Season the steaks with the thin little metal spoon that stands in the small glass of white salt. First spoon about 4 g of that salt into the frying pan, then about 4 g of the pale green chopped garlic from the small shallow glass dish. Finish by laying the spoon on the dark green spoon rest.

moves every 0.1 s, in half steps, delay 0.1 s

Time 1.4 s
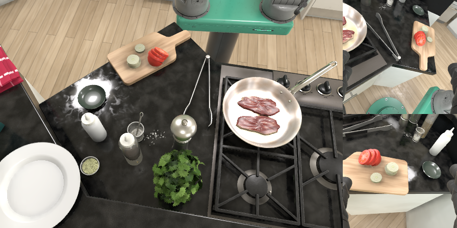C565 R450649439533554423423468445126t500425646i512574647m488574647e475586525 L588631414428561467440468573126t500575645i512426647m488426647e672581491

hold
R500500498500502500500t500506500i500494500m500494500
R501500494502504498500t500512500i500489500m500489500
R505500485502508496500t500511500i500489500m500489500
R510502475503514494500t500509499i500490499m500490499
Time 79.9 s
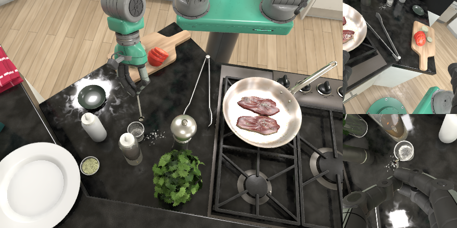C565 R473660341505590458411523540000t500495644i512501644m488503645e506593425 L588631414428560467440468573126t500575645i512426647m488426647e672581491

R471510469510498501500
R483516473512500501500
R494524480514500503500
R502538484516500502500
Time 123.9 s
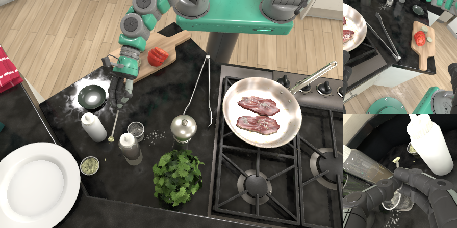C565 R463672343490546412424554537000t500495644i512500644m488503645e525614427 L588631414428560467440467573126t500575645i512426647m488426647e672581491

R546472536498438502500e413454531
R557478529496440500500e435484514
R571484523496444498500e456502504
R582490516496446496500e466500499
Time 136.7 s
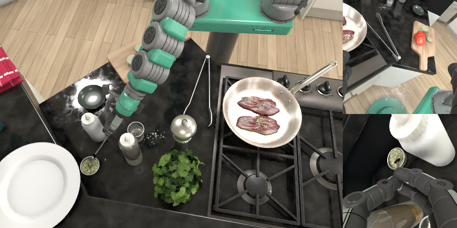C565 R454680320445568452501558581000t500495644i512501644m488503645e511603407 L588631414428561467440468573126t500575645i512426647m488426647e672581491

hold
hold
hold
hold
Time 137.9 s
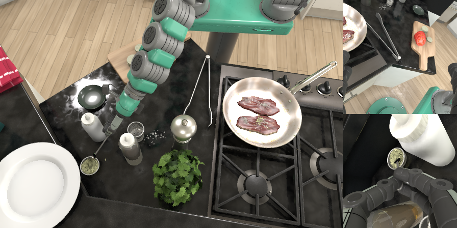C565 R454680320445568452501558581000t500495644i512501644m488503645e511603407 L588631414428561467440468573126t500575645i512426647m488426647e672581491

hold
hold
hold
hold
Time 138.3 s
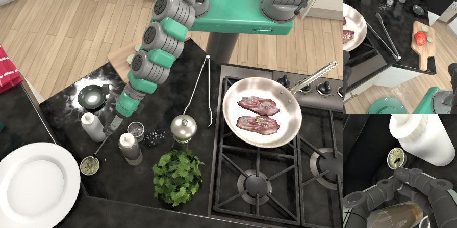C565 R454680320445568452501558581000t500495644i512501644m488503645e511603407 L588631414428561467440468573126t500575645i512426647m488426647e672581491

hold
hold
hold
hold
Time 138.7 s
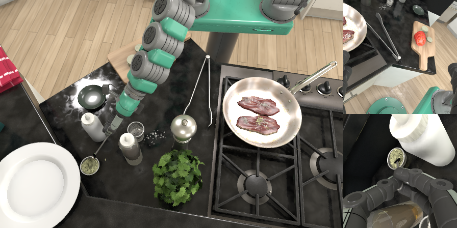C565 R454680320445568452501558581000t500495644i512501644m488503645e511603407 L588631414428561467440468573126t500575645i512426647m488426647e672581491

hold
hold
hold
hold
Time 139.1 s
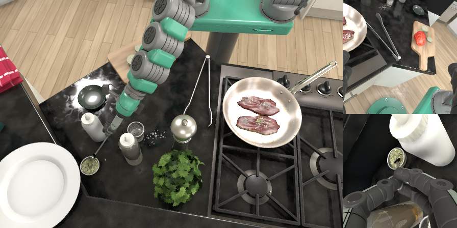C565 R454680320445568452501558581000t500495644i512501644m488503645e511603407 L588631414428561467440468573126t500575645i512426647m488426647e672581491

hold
hold
hold
hold
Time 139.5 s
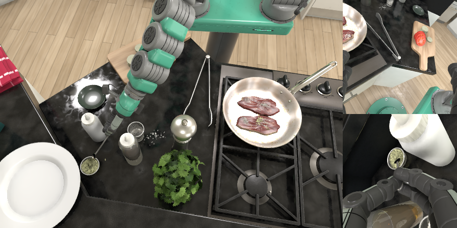C565 R454680320445568452501558581000t500495644i512501644m488503645e511603407 L588631414428561467440468573126t500575645i512426647m488426647e672581491

hold
hold
hold
hold
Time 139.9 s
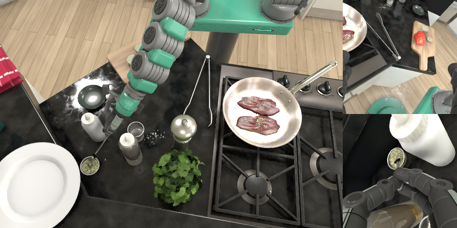C565 R454680320445568452501558581000t500495644i512501644m488503645e511603407 L588631414428561467440468573126t500575645i512426647m488426647e672581491

R499504490497504492500
R498508482498508484500
R496510478503506486500
R490512481507500491500
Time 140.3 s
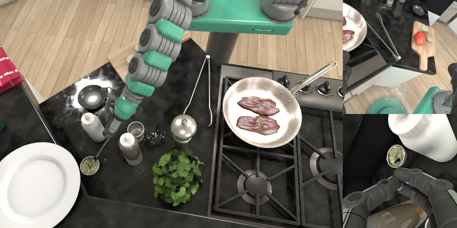C565 R454681317449573454509558581000t500495644i512501644m488503645e507604404 L588631414428560467440468573126t500575645i512426647m488426647e672581491

R488516483506496495500
R487518487504498496500
R487520493500500498500
R490518497496500502500
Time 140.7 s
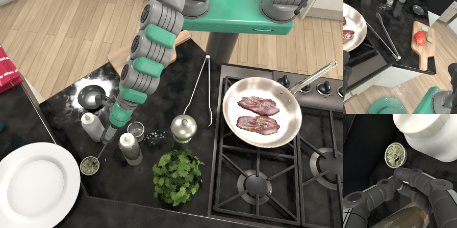C565 R451685314452576455510555583000t500495644i512501644m488503645e502608401 L588631414428560467440468573126t500575645i512426647m488426647e672581491

R496516498493496511500
R500516500492492519500
R504516500492490523500
R502520502494490525500
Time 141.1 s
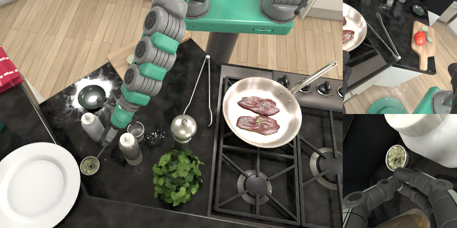C565 R451688314446567449499560580000t500495644i512501644m488503645e508610401 L588631414428561467439468573126t500575645i512426647m488426647e672581491

R500518502496488522500
R500516502496488520500
R502508504496492518500
R503504506495494515500
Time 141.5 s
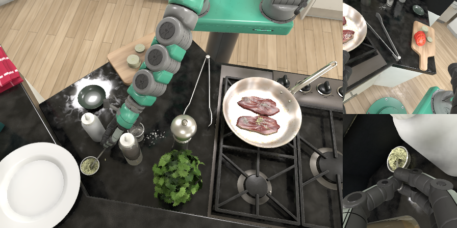C565 R451691314440556443483561578000t500495644i512501644m488503645e518618401 L588631414428561467439468573126t500575645i512426647m488426647e672581491

R505496506495494511500
R507492505493496509500
R509488509493496509500
R510488517493494509500
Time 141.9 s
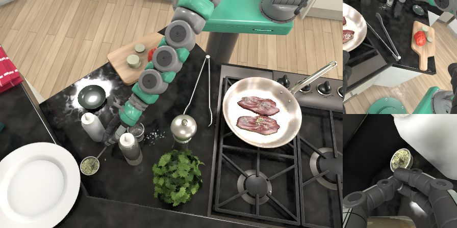C565 R452690316438549439476563574000t500495644i512501644m488503645e526623404 L588631414428561467440468573126t500575645i512426647m488426647e672581491

R517482530495486509500
R522474544501480508500
R521472554505472506500e543508554
R520462558505462508500e525492554
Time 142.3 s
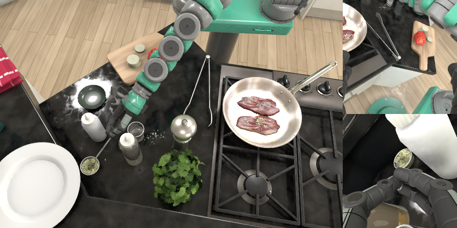C565 R457685324445545430462562569000t500495644i512501644m488503645e537628413 L588631414428561467440468573126t500575645i512426647m488426647e672581491

R510456563505454508500e497472551
R510456561507448507500e466454545
R512458559507444507500e440438542
R518464557505440506500e416426542
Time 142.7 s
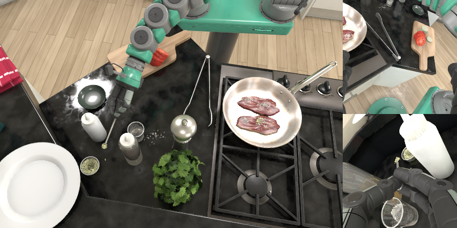C565 R460675339473545415433555550000t500495644i512501644m488503645e533620423 L588631414428560467440467573126t500575645i512426647m488426647e672581491

R525468552502438504500e403428540
R536468543500436502500e403440536
R548474538498438500500e412460529
R559480530496440500500
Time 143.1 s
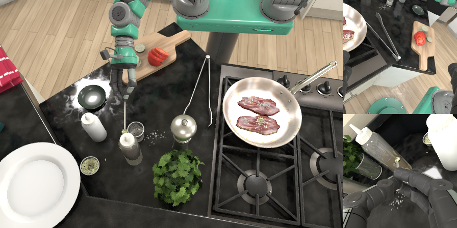C565 R468669347506545411418553521000t500495644i512501644m488503645e515608431 L588631414428560467440467573126t500575645i512426647m488426647e672581491

R573484523494442499500
R584490520494444497500e458498500
R594496515494446497500e466494497
R602498512493450495500e473490495
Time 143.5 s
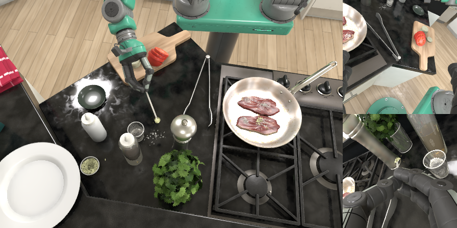C565 R488667352543541420417554483000t500495644i512501644m488503645e509608432 L588631414428561467440468573126t500575645i512426647m488426647e672581491

R607500510495454494500e478480496
R611502507498456496500e478472496
R613504503498460498500e493480491
R615508503498464498500e507490485
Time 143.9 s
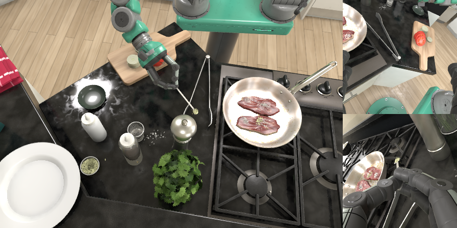C565 R510668354563539433426555462000t500495644i512501644m488503645e506603431 L588631414428561467440468573126t500575645i512426647m488426647e672581491

R613510503498466498500e518496482
R609512503500470500500
R603512504500476500500
R595512507500480500500
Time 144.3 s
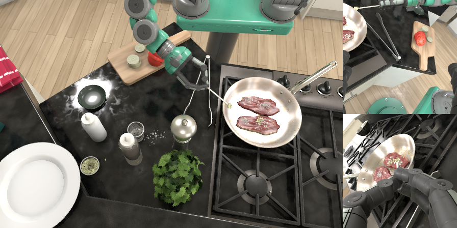C565 R536671355577539450437555446000t500495644i512501644m488503645e513604427 L588631414428561467439468573126t500575645i512426647m488426647e672581491

R585512510500484500500e553510491
R575512511500490502500e556508497
R561512512e551504507
R546510516e541502512
